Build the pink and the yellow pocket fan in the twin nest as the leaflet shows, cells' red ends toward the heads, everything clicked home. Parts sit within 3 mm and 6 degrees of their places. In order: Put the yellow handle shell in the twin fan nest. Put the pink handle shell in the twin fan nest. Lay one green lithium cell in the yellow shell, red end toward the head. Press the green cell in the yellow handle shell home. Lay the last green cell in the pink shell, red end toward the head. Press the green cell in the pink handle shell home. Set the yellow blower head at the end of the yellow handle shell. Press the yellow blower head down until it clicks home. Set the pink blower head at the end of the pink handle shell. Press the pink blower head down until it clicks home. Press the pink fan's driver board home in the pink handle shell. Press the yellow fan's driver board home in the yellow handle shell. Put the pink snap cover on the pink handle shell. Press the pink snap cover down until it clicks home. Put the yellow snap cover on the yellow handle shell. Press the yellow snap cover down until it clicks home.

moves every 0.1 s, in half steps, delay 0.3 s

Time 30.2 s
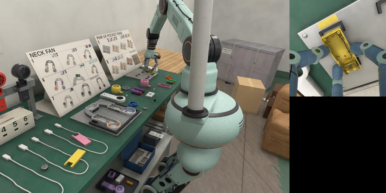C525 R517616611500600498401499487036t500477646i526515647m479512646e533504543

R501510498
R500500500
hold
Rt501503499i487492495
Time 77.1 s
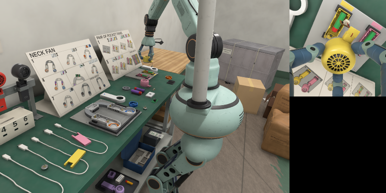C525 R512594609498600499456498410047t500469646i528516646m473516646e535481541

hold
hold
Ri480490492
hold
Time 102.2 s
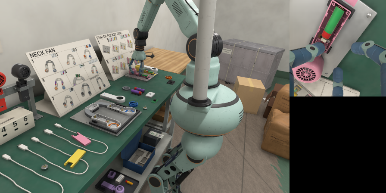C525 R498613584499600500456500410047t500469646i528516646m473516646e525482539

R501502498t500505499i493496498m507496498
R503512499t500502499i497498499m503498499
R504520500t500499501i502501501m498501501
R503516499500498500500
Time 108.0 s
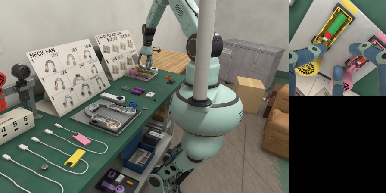C525 R510607604500600500470500405041t500471647i524514647m476514647e533484546

hold
Rt500493502i507504502m493504502
Rt500479504i522512505m478512505
Rt500459502i535520502m464521502
Rt500459498i535520498m462522497
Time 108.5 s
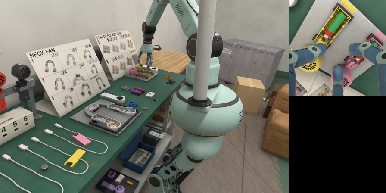C525 R510606604500600500470500405041t500471647i524514647m476514647e533483546

Rt500470496i526516496m473515495
Rt500485496i515509496m486508496
Rt500495498
Rt500497499
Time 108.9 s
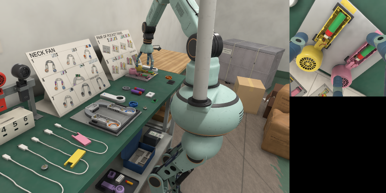C525 R510606604500600500470500405116t500433650i556532650m443533651e533483546

R499500497t500501500i498498500m503499500
R493500476500506500500t500516500i490494500m510494500
R483502447500512500500t500513500i490494500m510494500
R473500417500518500500t500510499i491495499m509495499
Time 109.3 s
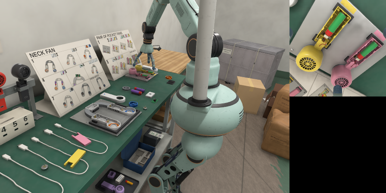C525 R510606604500600500470500405142t500419647i571541647m429541647e533483546

R467502395500522500500t500505499i491495499m509495499
R464502387500522500500t500504500i490494500m510495500
R465502382499524502500t500505500i489494500m510494500
R464500384499524502500t500506500i489494500m511494500
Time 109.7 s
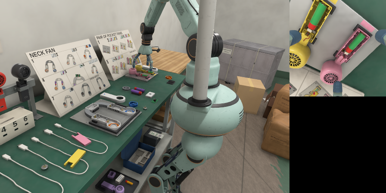C525 R507606593500600500461500408121t500432647i560534647m440534647e531479540

R463500381497524501500t500508500i489494500m510494500
R463502381497524501500t500508500i489494498m510494499
R463502381497526501500t500508500i490494494m510494495
R461502380497526501500t500508500i490494490m510494491
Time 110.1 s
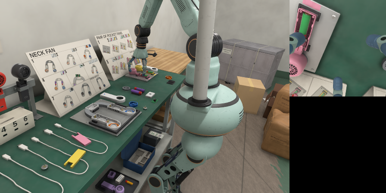C525 R499606568500600501446501416098t500439646i547527646m452528647e527471528

R463502381498524499500t500509500i491494488m511494487
R464502384497524501500t500512495i496498494m504498494
R462502383499524502500t500512491i497498496m503498495
R463502381497524501500t500512488
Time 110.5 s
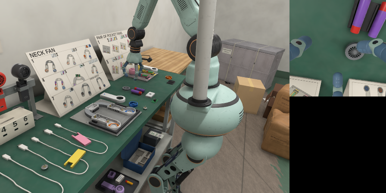C525 R491607542500600501430500428070t500449647i533519641m466520642e522467515

R462502378497524501500t500508494i497498498m503498498
R461502380497524501500t500505501i493496497m507496497
R462502378497526501500t500497504i500501500m500500499
R462502383497526501500t500500498i502501501m498501501
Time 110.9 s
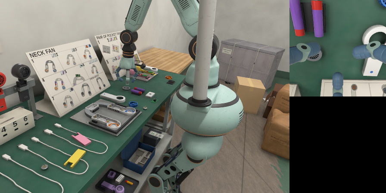C525 R484607519500600501420501440052t500463640i528516633m472516634e517466503

R461502380497524501500t500501495m497502501
R463502381497524501500
R461502380497524501500
R462502378497524501500t500500499
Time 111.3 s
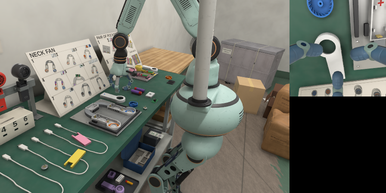C525 R475607490500600501409501459046t500466638i525515632m474515632e513466490

R461502380497526501500
R463502381497526501500
R463502381498524499500
R462502383498524499500
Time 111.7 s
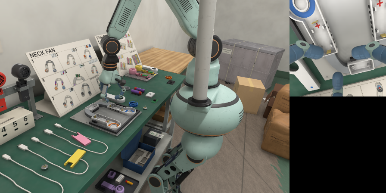C525 R467608464500600501403500477047t500469633i527515633m473516632e508470476

R462502383499524502500
R465502389499522502500
R469502398497520501500
R474502415497518501500
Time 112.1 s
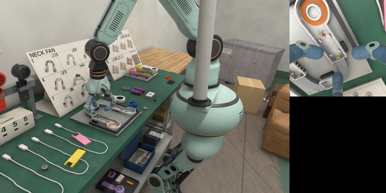C525 R459608438501600501400501496047t500468633i527515633m473516632e504476462

R480502434497514501500
R486500463499508502500
hold
R498500499
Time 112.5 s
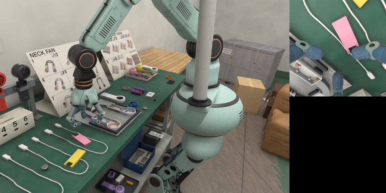C525 R452608415500600501401500512047t500468633i527515633m473516632e501484450

hold
R500502500
R500522512
R498548524498498499500
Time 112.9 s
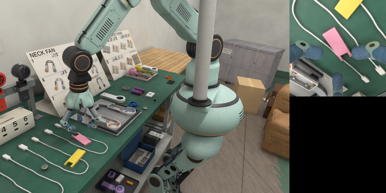C525 R450608411500600500401500515047t500468633i527515633m473516632e501486448

R497562521
R500564512
R501552503
R500534500
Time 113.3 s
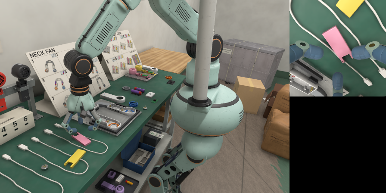C525 R450614413500600500401500515047t500468633i527515633m473516632e499488448

R500518500
R499506502
hold
Ri500501500
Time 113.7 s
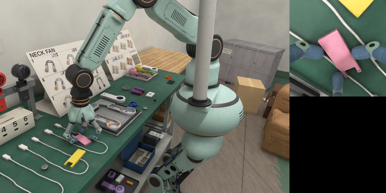C525 R450625414500600500401500514047t500468633i527515633m473516632e494495447

Rt500502500i497499500m503498500
Rt500510500i495498500m504498500
Rt500509500m504498500
Rt500497500i498499499m501500499
Rt500496499i495497497m504498498
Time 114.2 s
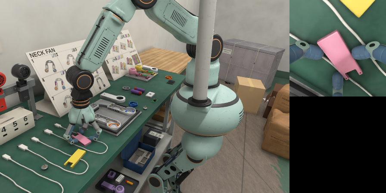C525 R450626415500600500401500514046t500469633i527515633m473515632e494495447

Rt500499498i492495495m507497496
Rt500503498
R501490498t500506498i490495497m508498498
R501478498
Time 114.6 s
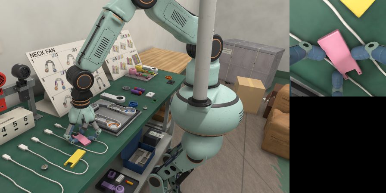C525 R450626415500600500401500514042t500471633i526515633m475514632e494495447

R500464500i491495497
R500456500t500503498
R500468500m506501498
hold
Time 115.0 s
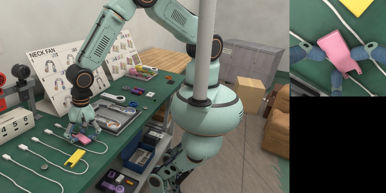C525 R450623414500600500401500514038t500473632i525515633m478511631e495494447

hold
hold
R501468503i491493495m506502498
R503438511
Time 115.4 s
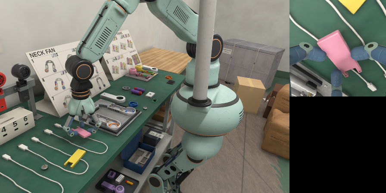C525 R450617414500600499401500514037t500473631i525515633m479510632e497490448

R517444548502498501500
R528468589502496501500
R534484612502496501500
R537496619504496500500t500503499i491493495m506503498
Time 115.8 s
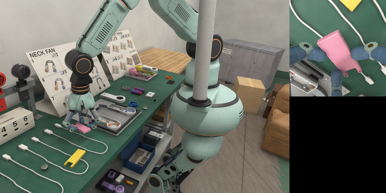C525 R450610415500600499401500514037t500473631i525514633m479510632e500485450

R539500620504496500500
R539500620502496501500
R537500619502496501500i490495496m505499497
R537500619504496500500
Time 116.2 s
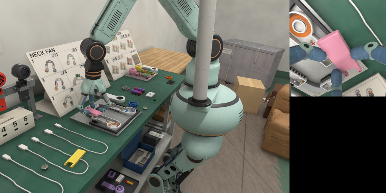C525 R458606438499600501401499511037t500473632i525514632m479510632e505475463

R539500620504496500500
R538500617503496502500
R535500618503496502500
R536500621504496500500
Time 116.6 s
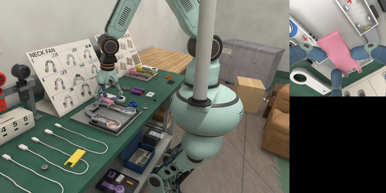C525 R466606464498600502400497508037t500473632i525514632m479509631e510468476

R538500622504496500500
R538500622504496500500
R538500622504496500500
R536498621504496500500
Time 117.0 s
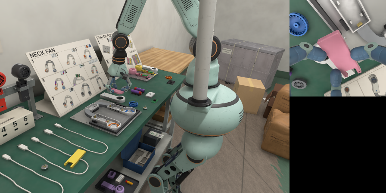C525 R475606490496600503400496505037t500473632i525515632m479509631e514465489

R536498621503496502500i492493496m506502498
R537500619503496502500
R539500620504496500500
R538500622504496500500
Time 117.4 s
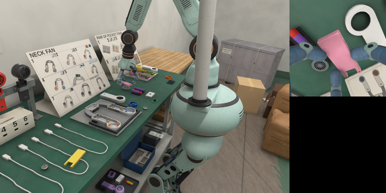C525 R483606517495600504400495502037t500473632i525515632m479509631e520464502

R538500622504496500500
R537500623504496500500
R537500623504496500500
R537500623504496500500
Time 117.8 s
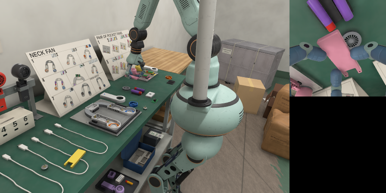C525 R491606539494600505400494499036t500473632i525514632m479509631e525465514

R537500619504496500500
R537504614504496500500
R529522592
R520542563502498501500
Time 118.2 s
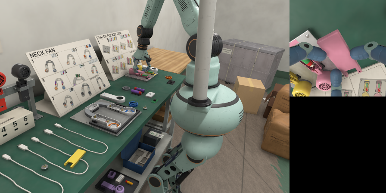C525 R500606569492599507400493495036t500473632i525514632m479509631e529469527

R508550534
R501544510
R500526500
hold
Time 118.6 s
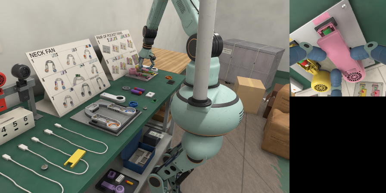C525 R507610589492599508401492492036t500473632i525514632m479509631e532477539

Rt500503498m506503499
hold
hold
R500506500
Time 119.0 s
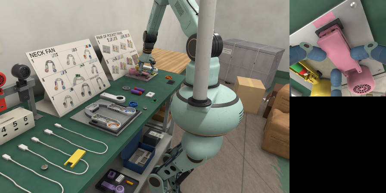C525 R507616590492599508401492492036t500473632i525514632m479509631e531481542

R500510500501500498500
R500512500
R500510500i490495496m504500497
R500510500
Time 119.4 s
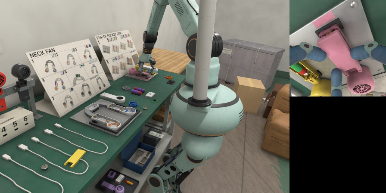C525 R507617590492599509401492492036t500473632i526514633m480509632e530481542

hold
R500502500
hold
hold
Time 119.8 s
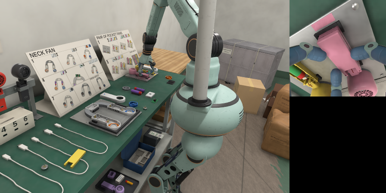C525 R507619590492599509401493492036t500473631i525514633m479509631e530483543

Rt500501499i495496498m503501499
Rt500501500i499500500m501500500
Rt500498500i502501500m498501500
Rt500496500i503502501m496502500
Rt500496500
Ri502501501
Rt500499501i500499499m497504501
Ri499499499
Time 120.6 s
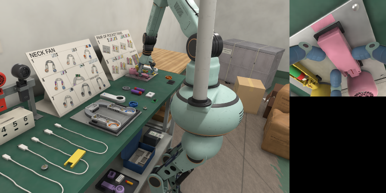C525 R507619590492599509401493492039t500472631i526516633m478509631e530483543

R499494502495500497500m498504502
R497480501486500488500
R499474502484500484500
hold
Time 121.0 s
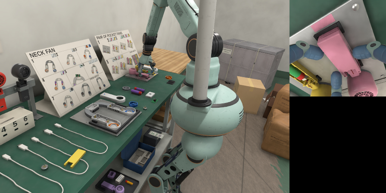C525 R507620590492599509401493492046t500469632i528516633m474513631e530483543

Rm500501500
R500500500
hold
Rt500509500i491495500m509495500
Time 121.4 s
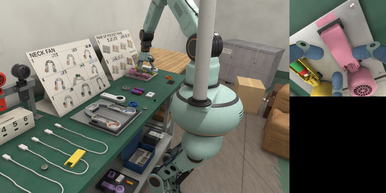C525 R507616591500600500400500492046t500469632i527516633m473515633e529483543

Rt500510500i490494500m510494500
R499502497500502500500t500512500i489494500m511494500
Rt500504500i495497499m504497499
R499502497t500500499i497498498m503498498
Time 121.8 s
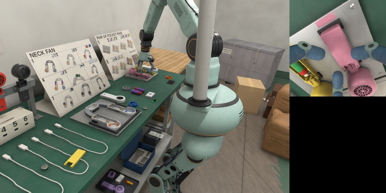C525 R507616591500600500400500492043t500471632i526515633m475515633e529483543

R499502497t500499500i497498500m503498500
Rt500502501i496498501m504498501
R499502497t500504501
Rt500505500i498499500
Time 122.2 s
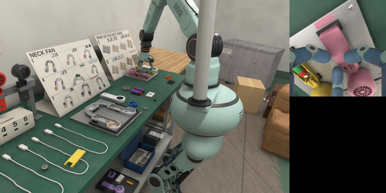C525 R507616590500600500400500493022t500480632i516509632m484509632e529483543

R501502498500502500500t500501499i498498498m502499498
R501504498t500503498i495497497m505497497
R499508497t500501500i501500500m499500500
R498512499i502501501m498501501
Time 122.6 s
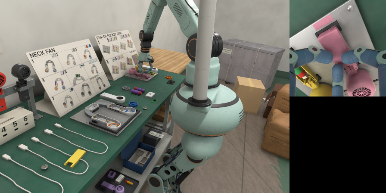C525 R507616590500600500400500493014t500484633i513507633m488507633e528483543

R500514500
R500518500i501501501
R500524500
R500526500t500498502i502501502
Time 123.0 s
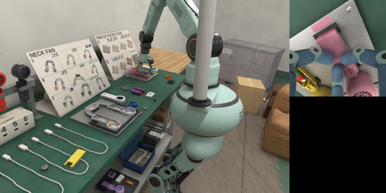C525 R507618589500600500400500494011t500486632i512506631m488507632e528484544

R500524500t500500501i499500501m502499500
R500518500t500502500i496498499m504498499
R500504500t500503500i495497499m505497498
R500490500
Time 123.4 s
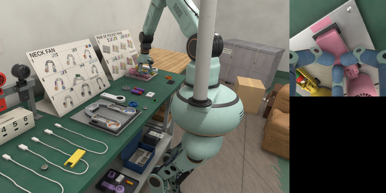C525 R507619589500600501400500494011t500487630i512506629m489507630e528485544

R500480500i498499500m503498500
R501480498t500496503i505503504m495503504
Ri505504504
hold
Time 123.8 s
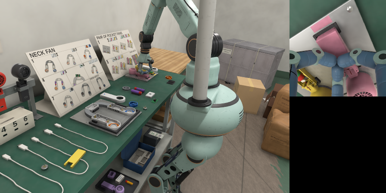C525 R507618589500600500400500494003t500489629i508504629m493504628e528485544

hold
R500494500t500499501m498501501
R499468497t500487500i511507500m488507500
R498446487500496500500t500483502i515509500m485509501
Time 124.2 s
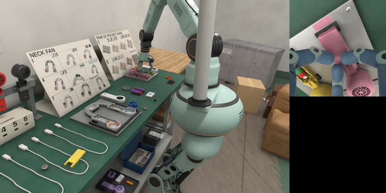C525 R507616589500600500400500494012t500486632i512507632m488507632e529483543

R487454449500480500500i513507500m488507500
R474476410498464499500t500493500
R467490386498454499500t500498499
R466498380500452500500m499501500
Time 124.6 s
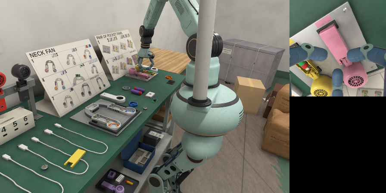C525 R506608587500600501400500491038t500472634i523514633m477513633e530478539

R467502381500452500500
R467502381498454499500
R467502381497454501500
R467502381497454501500
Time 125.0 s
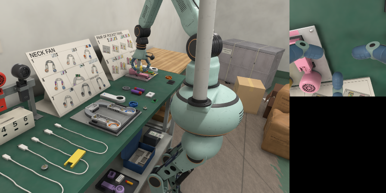C525 R499606562500600501409500458047t500468633i527516633m473516633e527470527

R468500384498454499500
R467502381498452499500
R467502381497454501500
R466502380497454501500
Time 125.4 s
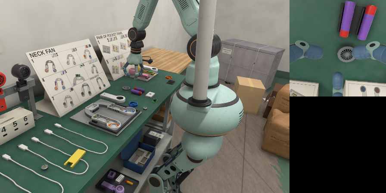C525 R492607536500600501430501428047t500468633i527516633m473516633e523466514

R466502380497452501500
R467502381497454501500
R467502381498454499500
R467502381498454499500
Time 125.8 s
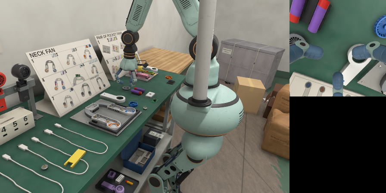C525 R485607510500600501460501408047t500468633i527516633m473516633e519464502

R467504379497452501500
R466502380497452501500
R467502379497454501500
R466502383497454501500
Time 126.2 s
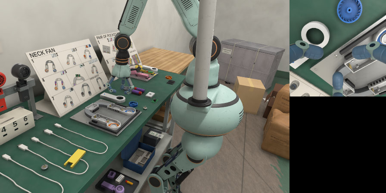C525 R478607484501600501495501400047t500468633i527516633m473516633e514465489

R464504379498452499500
R467504379498454499500
R467502381497454501500
R466502383499454502500
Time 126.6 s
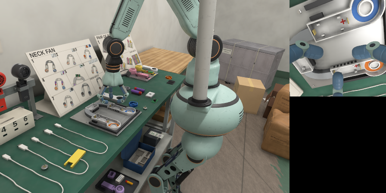C525 R471607458500600501531501405047t500468633i527516633m473516633e510468475

R467502381500454500500
R467502379498452499500
R466502383497454501500
R469502387497456501500
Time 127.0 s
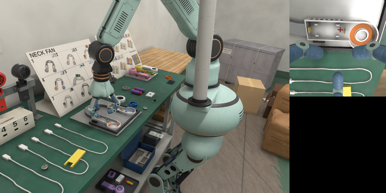C525 R463608432500600501562501422047t500468633i527516633m473516633e506474461

R471502392497456501500
R473502400499460502500
R477502418499468502500
R481502439500476500500
